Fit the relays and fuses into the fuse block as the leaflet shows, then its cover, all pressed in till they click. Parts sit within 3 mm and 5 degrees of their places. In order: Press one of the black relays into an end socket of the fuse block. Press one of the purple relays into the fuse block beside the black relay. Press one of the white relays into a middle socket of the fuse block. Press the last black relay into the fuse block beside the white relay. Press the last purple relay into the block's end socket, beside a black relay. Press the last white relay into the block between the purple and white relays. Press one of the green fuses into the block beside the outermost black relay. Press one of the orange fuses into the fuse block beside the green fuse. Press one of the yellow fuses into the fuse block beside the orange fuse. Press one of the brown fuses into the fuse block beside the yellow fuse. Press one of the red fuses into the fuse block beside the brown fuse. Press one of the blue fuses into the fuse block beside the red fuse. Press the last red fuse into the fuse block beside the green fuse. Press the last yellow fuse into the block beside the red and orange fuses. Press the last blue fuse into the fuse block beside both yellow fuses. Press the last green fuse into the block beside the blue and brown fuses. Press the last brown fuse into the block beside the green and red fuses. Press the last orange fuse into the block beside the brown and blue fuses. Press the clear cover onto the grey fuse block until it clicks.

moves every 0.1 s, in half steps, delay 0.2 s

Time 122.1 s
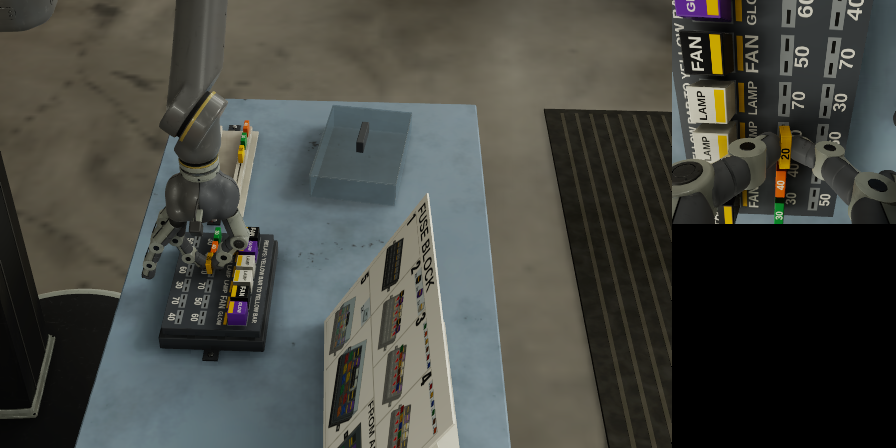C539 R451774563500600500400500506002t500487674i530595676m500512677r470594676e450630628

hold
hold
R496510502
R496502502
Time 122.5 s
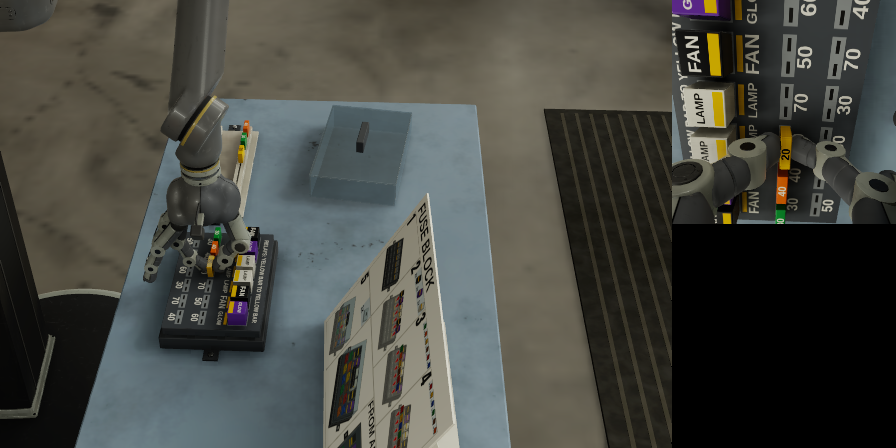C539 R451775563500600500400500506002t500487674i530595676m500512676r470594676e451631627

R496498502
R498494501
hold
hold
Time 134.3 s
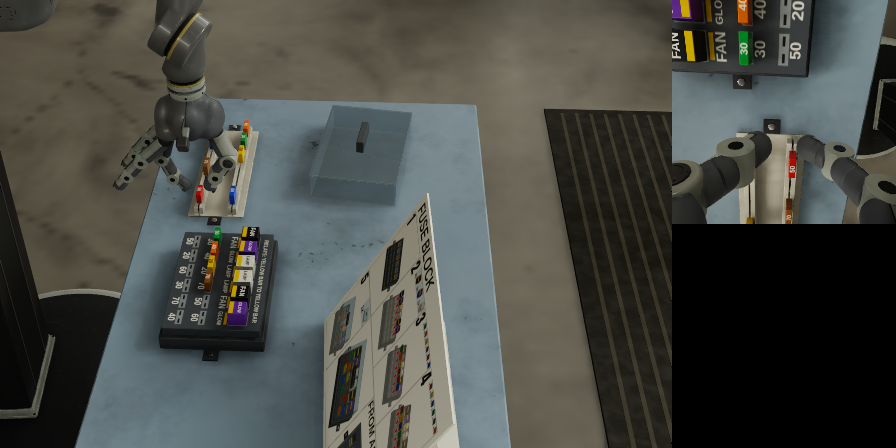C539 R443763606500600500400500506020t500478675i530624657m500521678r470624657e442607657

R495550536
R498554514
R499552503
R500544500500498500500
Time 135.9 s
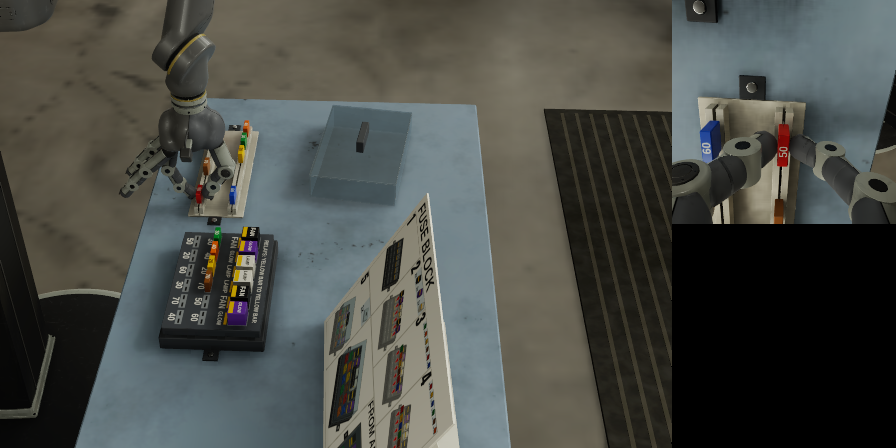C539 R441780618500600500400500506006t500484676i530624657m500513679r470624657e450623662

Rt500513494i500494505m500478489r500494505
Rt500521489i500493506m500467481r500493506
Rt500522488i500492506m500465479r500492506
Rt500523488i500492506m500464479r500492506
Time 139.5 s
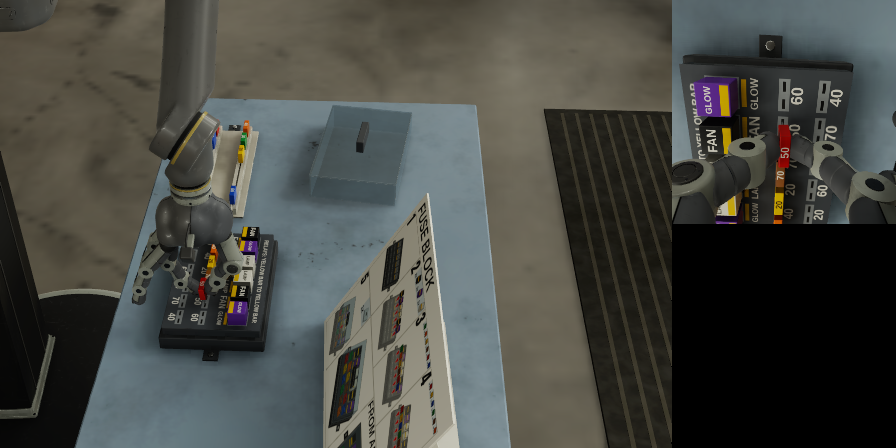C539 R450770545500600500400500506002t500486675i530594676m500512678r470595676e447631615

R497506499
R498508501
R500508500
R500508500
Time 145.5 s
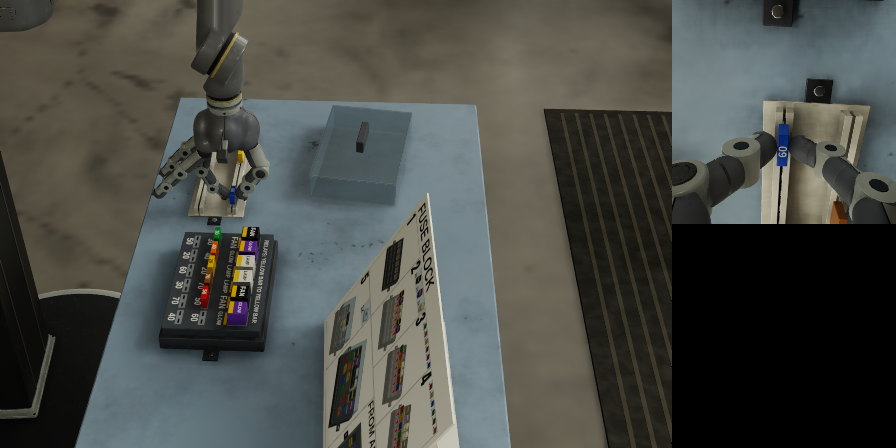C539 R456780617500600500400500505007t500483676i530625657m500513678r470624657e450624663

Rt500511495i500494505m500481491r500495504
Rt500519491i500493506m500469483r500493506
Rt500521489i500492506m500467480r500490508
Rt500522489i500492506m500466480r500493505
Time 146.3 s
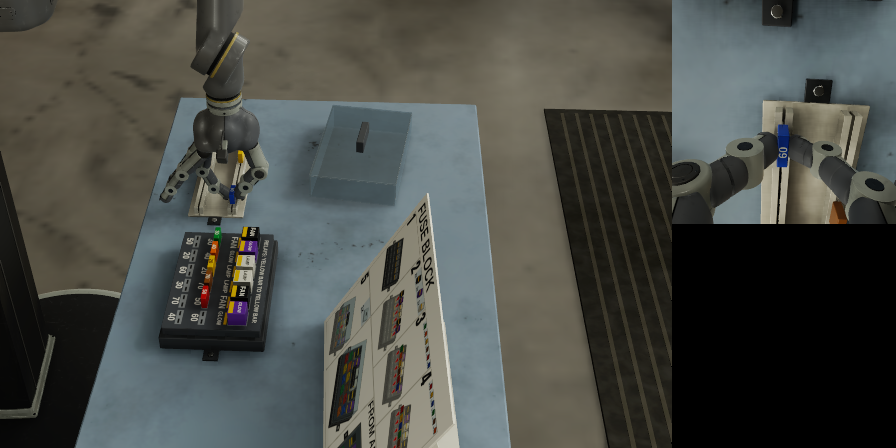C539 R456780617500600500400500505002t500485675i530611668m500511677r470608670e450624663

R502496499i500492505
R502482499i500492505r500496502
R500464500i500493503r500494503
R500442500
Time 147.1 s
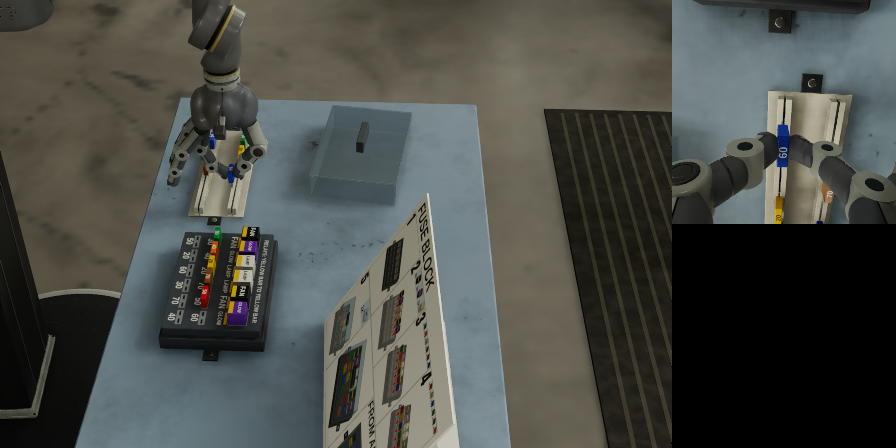C539 R456764614501600500400501505002t500485675i530596676m500511677r470600674e443611664

R493490404
R492498398
R490500399
R490500399500502500500
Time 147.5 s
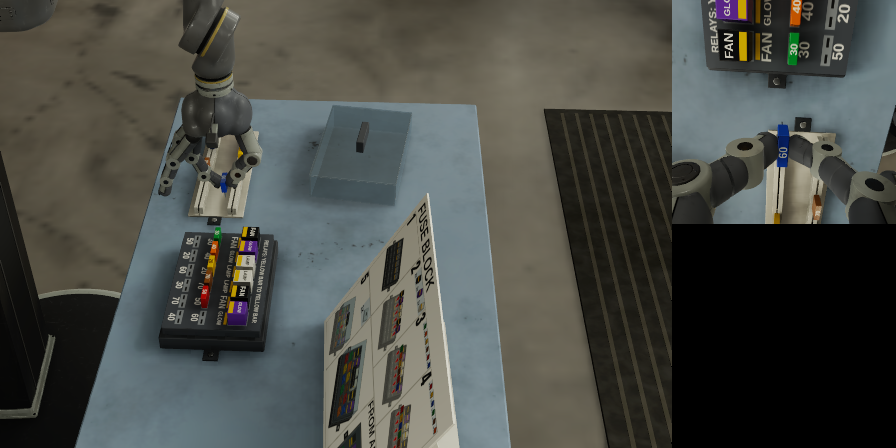C539 R454760594500600500400500505002t500485675i530595676m500511677r470595676e445611651

R491500400
R493500400
R490500399
R490498399
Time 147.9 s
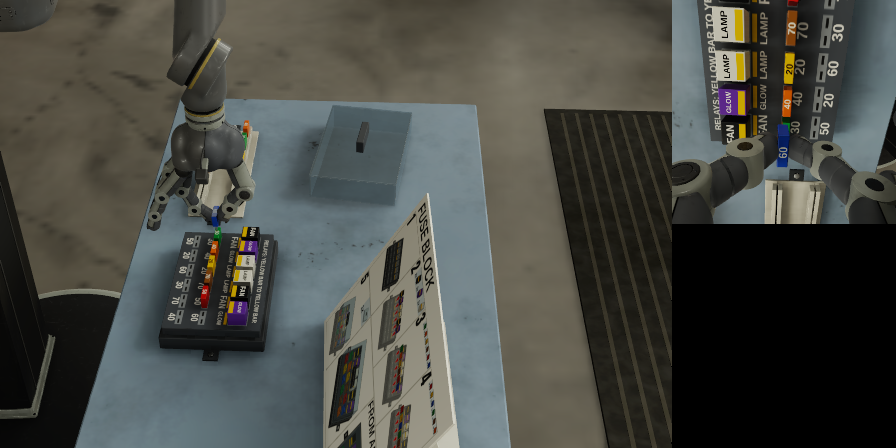C539 R452760572500600500400500506002t500485675i530595676m500511677r470595676e447616636

R491500400
R494500401
R493504404
R492522422
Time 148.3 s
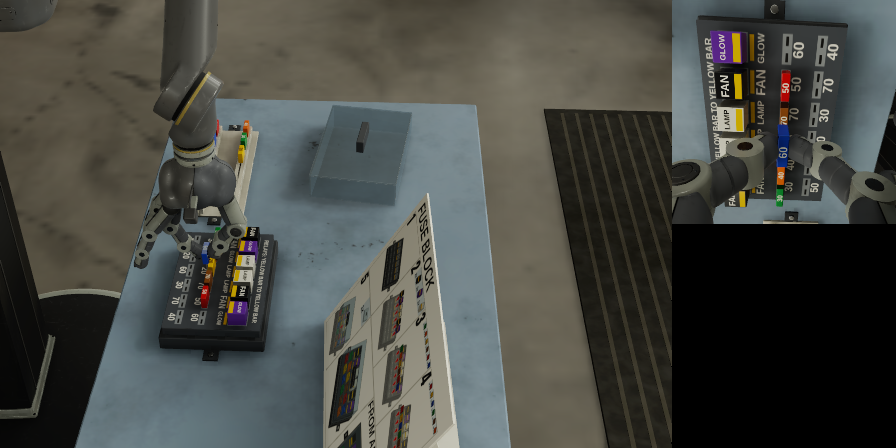C539 R451760549499600501400499506002t500485675i530595676m500511677r470595676e446623621

R494540445
R499544474
R501538493
R501522502
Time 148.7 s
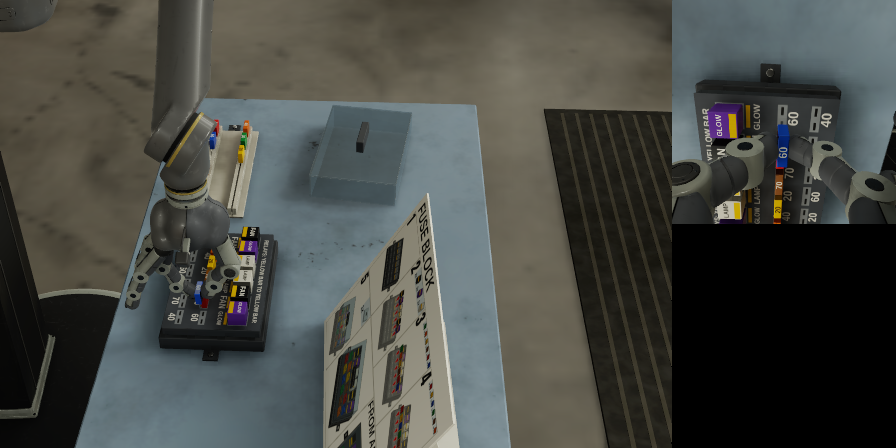C539 R449768536499600501400499506002t500485675i530595676m500511677r470595676e445633610

hold
hold
hold
R498502501
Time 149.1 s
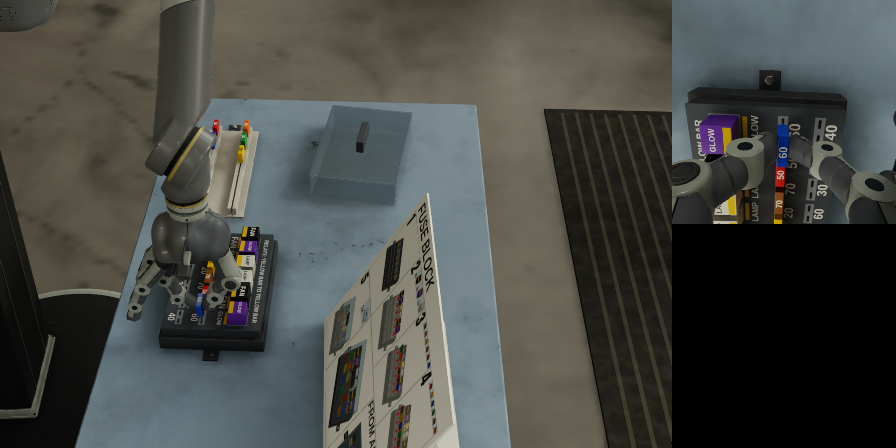C539 R449770536500600500400500506002t500485675i530595676m500511677r470595676e445635609

R497504499500498500500
R497504499
R500506500
R501510502
R500510500
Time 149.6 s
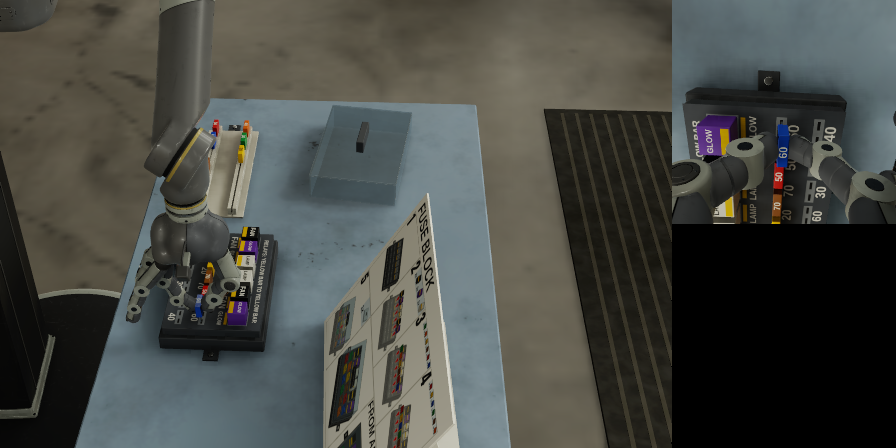C539 R449771536500600500400500505002t500485675i530595676m500511677r470595676e445635609

hold
hold
R500508500
R500514500
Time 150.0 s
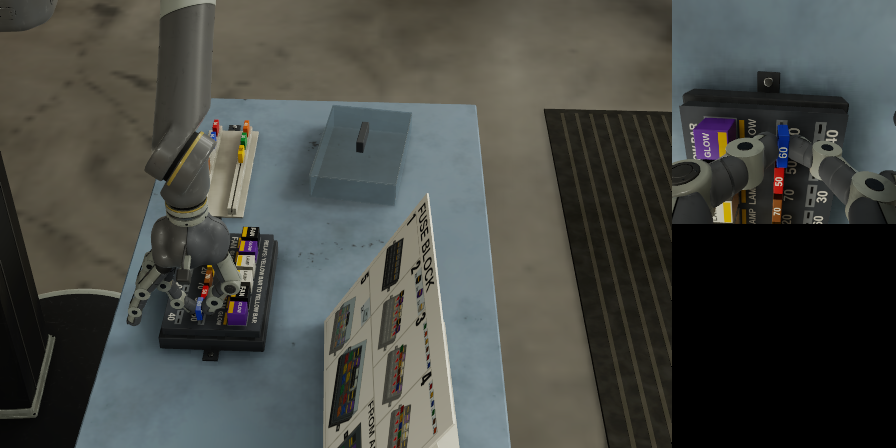C539 R449773536500600500400500505002t500485675i530595676m500511677r470595676e445636608

R498518501
R498520501
R498524501
R498526501
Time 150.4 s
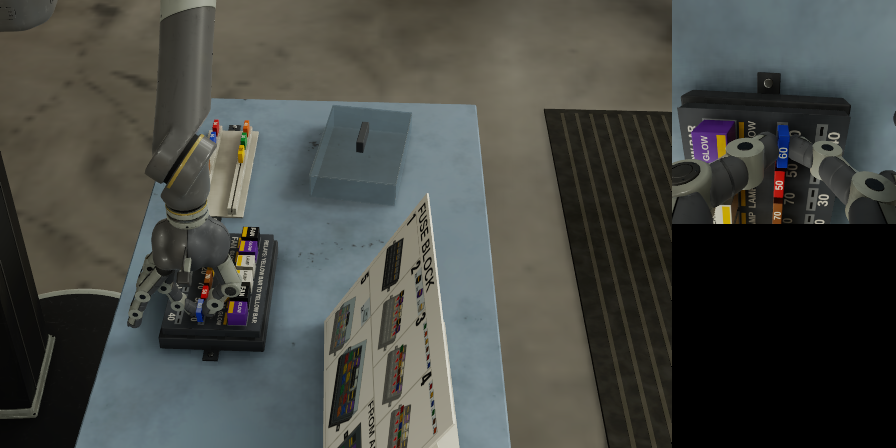C539 R449774536500600500400500505002t500485674i530595676m500511677r470595676e445637608

R498522501
hold
R498510501
R498502501
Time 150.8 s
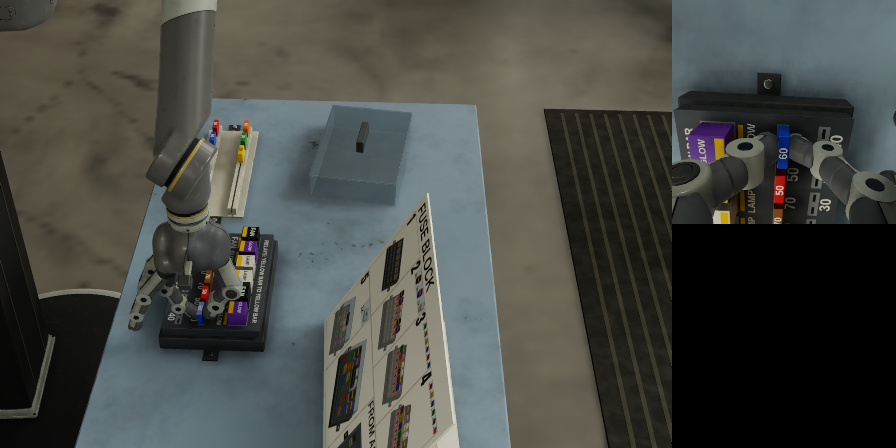C539 R449775536500600500400500505002t500486674i530595676m500511677r470595676e445638608

R498498501
R498496501
hold
hold
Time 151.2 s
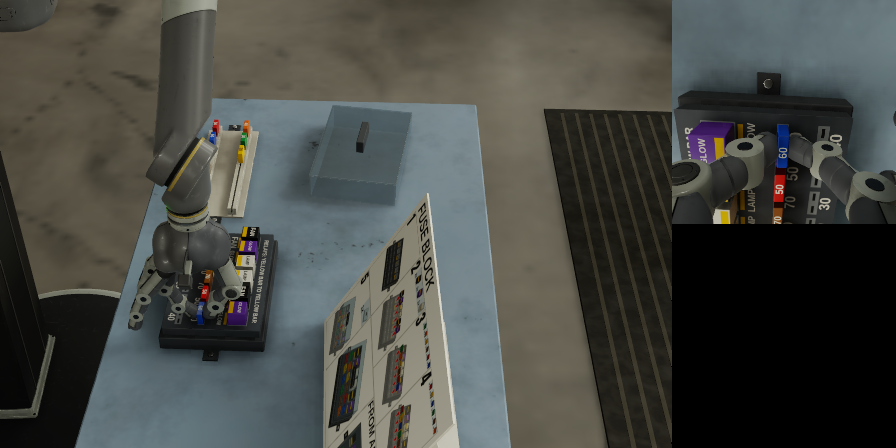C539 R449775536500600500400500505002t500485675i530595676m500510677r470595676e445638608

R497498499t500511496m500482492
R497500499t500501500m500499500
R496502500t500499500m500501500
R496500500t500498500m500502500
R496484500
R497464503t500502499m500499499
R499446521t500495499i500509496m500507500r500508496
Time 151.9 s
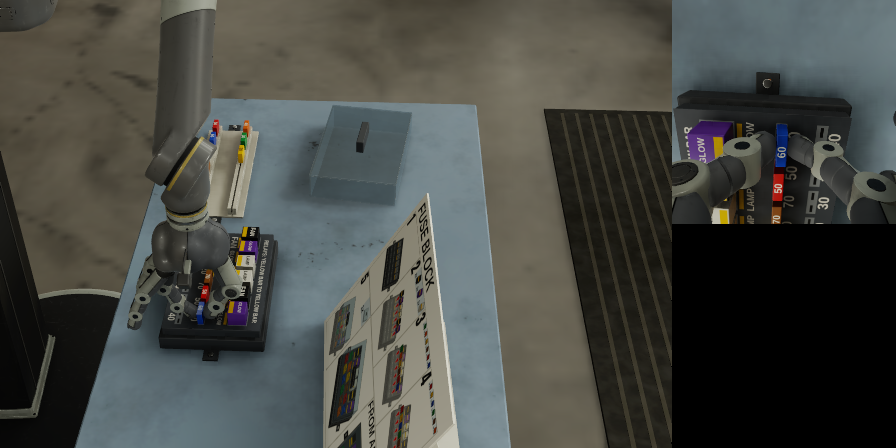C539 R449774536500600500400500505008t500481676i530595676m500512678r470595676e445636608

R501440544t500494500i500519490m500508500r500517491
R500460571t500496501i500519489r500517490
R497484594t500498501i500514490r500516489
R497498603i500509493r500514490
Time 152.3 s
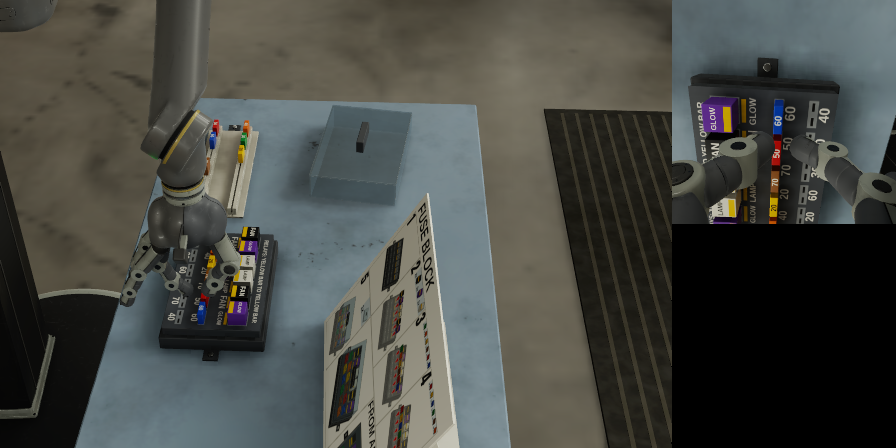C539 R448763543500600500400500505017t500478675i530608670m500518678r470606670e445625617

R498500605i500509492m500501500
R498500605i500507494r500506495e503472569
R497500603i500505496r500502498e502474570
R495502604r500502498
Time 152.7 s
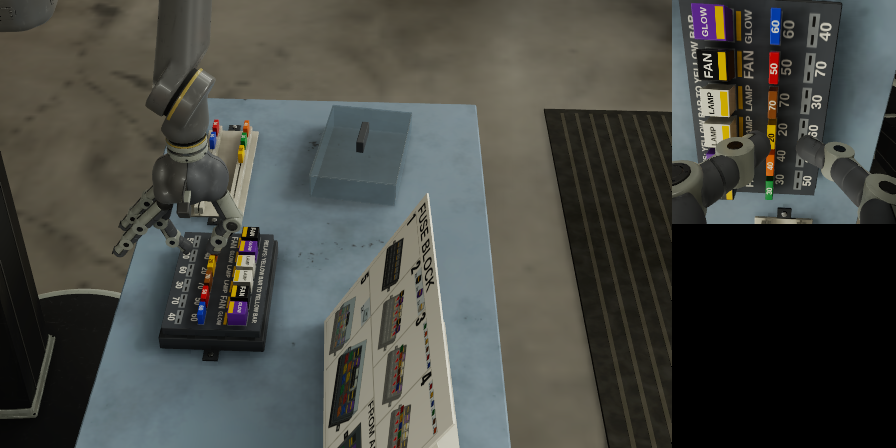C539 R448762566500600500400500505020t500477676i530621660m500521678r470623659e446616631

R497500603r500504496
R497500603
R497500603
R497500603r500504496
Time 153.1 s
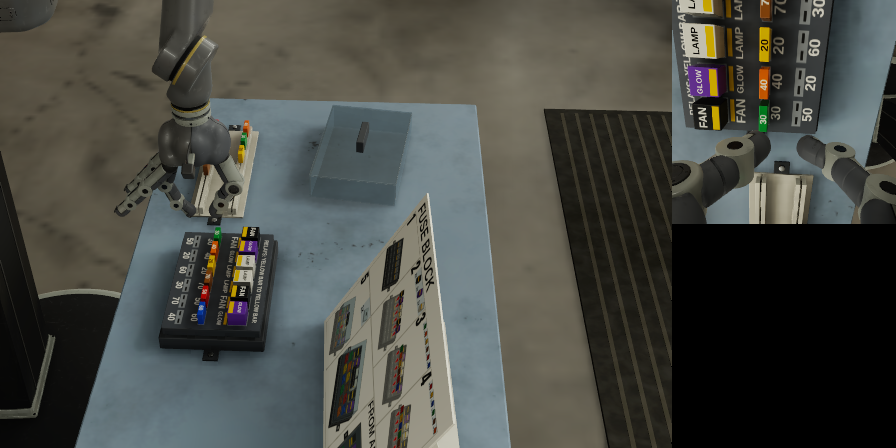C539 R447762589500600500400500506021t500477676i530625657m500521678r470622659e444610646

R495500604
R497500603
R497502603
R497502603
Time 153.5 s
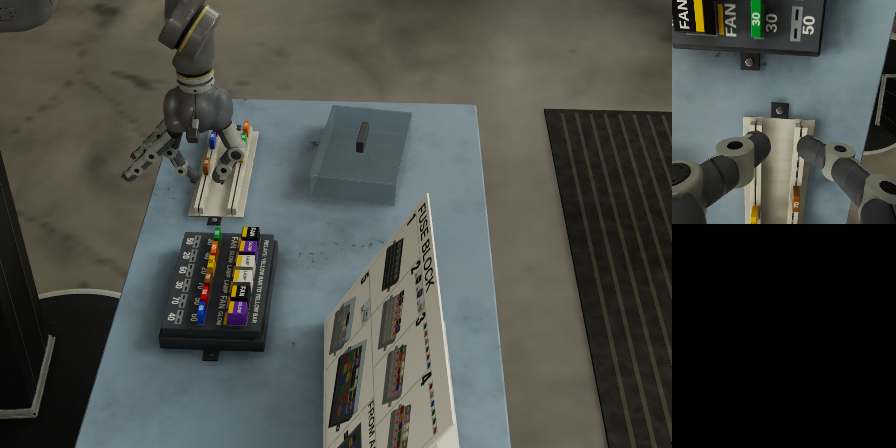C539 R446762612500600500400500505021t500477676i530625657m500521678r470622660e441605661

R495500604
R495500604
R497500603
R496500601500502500500
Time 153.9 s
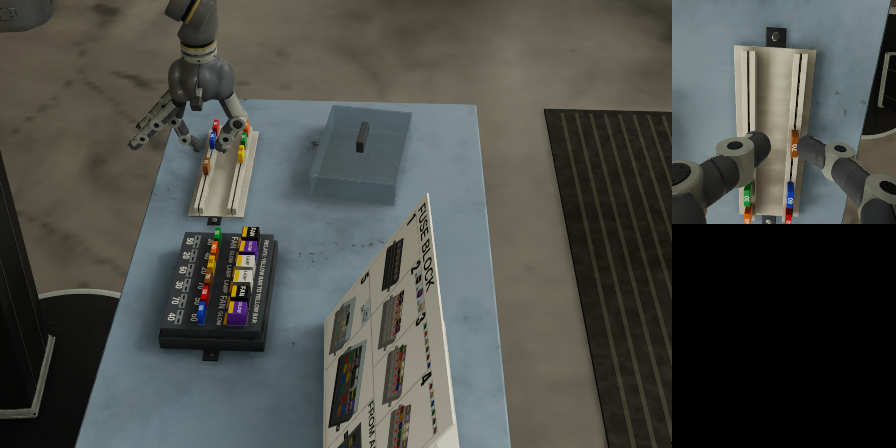C539 R445762635500600500400500505021t500477676i530625657m500521678r470622660e435602676

R496500601
R495506599
R496514592
R499532564
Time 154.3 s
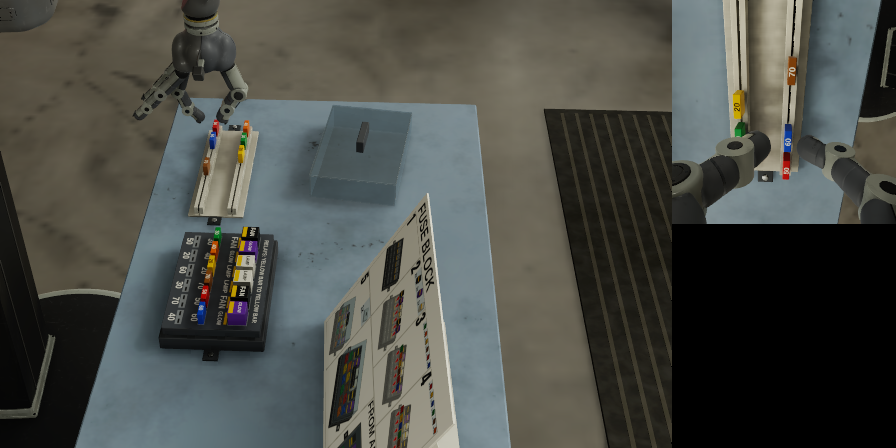C539 R445762658500600500400500507021t500477676i530625657m500521678r470622660e427601690

R500548538
R500554515
R502552504
R500544500
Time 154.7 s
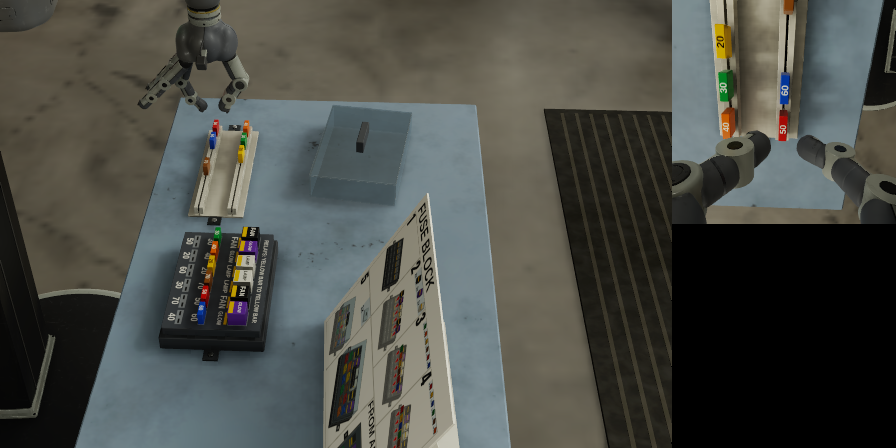C539 R444771671500600499400500507021t500477676i530625657m500521678r470622660e428609698

R500536500
R500520500
R499506498
hold
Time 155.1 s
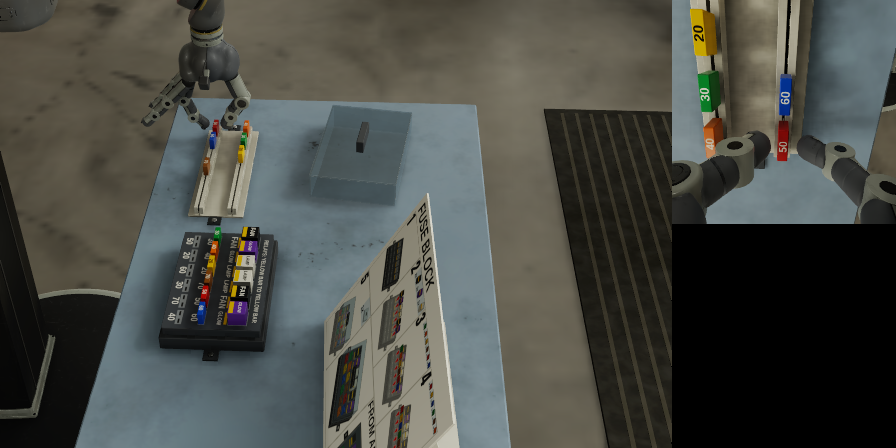C539 R444780671500600500400500506021t500477676i530625657m500521678r470622660e432618702

hold
Rt500504500m500497500r500503497
Rt500505500m500496500
R500500500t500505500m500496500
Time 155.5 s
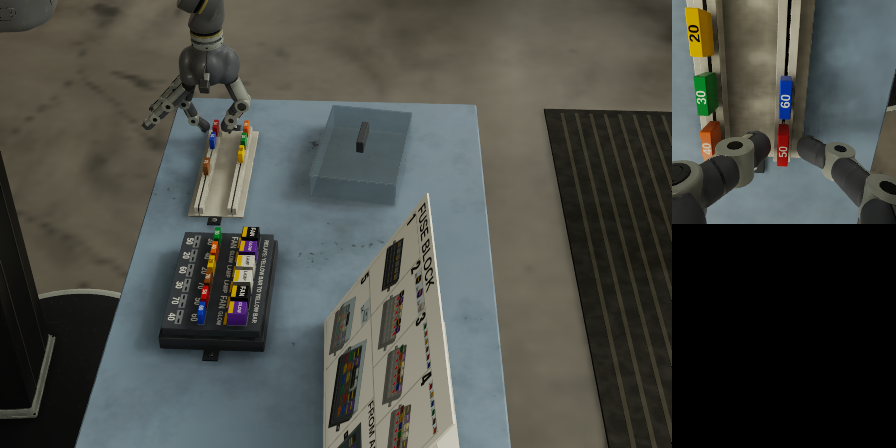C539 R444780671500600500400500506020t500477676i530625657m500520678r470622660e432618702

Rt500505500m500496500
Rt500505500m500496500
Rt500505500m500496500
Rt500505500m500496500
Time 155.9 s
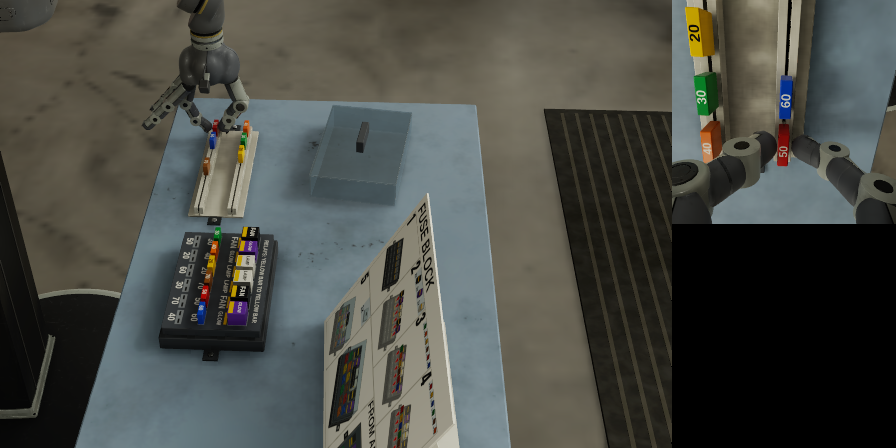C539 R444780671500600500400500506009t500483676i530625657m500515678r470621660e432618702

Rt500504498m500495498
Rt500512494i500497503m500482491r500501499
Rt500519490i500493506m500470484r500497503
Rt500521489i500491508m500467481r500493505
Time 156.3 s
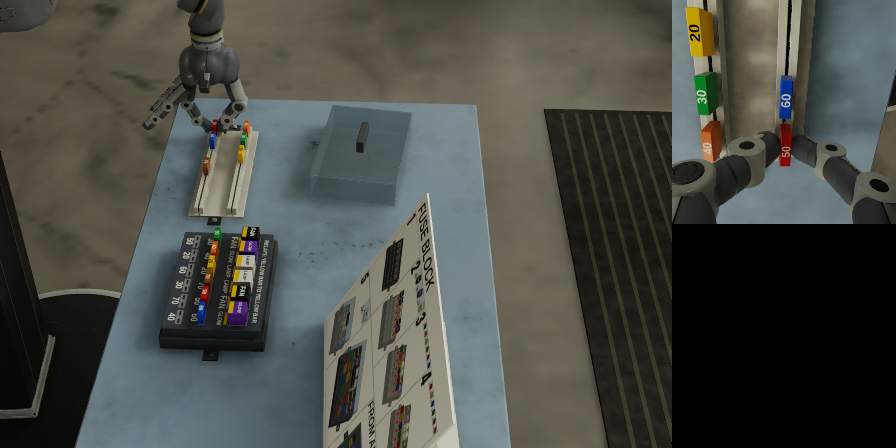C539 R444780671500600500400500506004t500486676i530624658m500514678r470621661e432618702

Ri500492506m500467482r500492506
Rt500521490i500492506r500492506
Ri500494505r500492505
Rr500494504
